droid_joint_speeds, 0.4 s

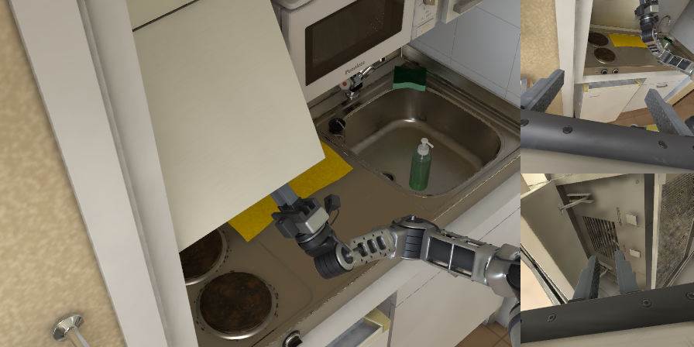R joints 62 39 -42 106 -56 -62 -30, 556 -281 1337, 59 -33 73, 53 -53 -66, 22. L joints 93 68 -42 75 -44 92 -36, 436 330 1296, 34 -88 -34, -93 -37 3, 110. Torso joints 381. Camera 433 651 2306, 10 -69 -71, -99 -10 -5

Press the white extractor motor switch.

[0.34, -0.05, 0.08, -0.69, 0.33, 0.52, 0.12, 0.80, 0.00, 0.00, 0.00, 0.00, 0.00, 0.00, 0.00, 0.00, 0.000]
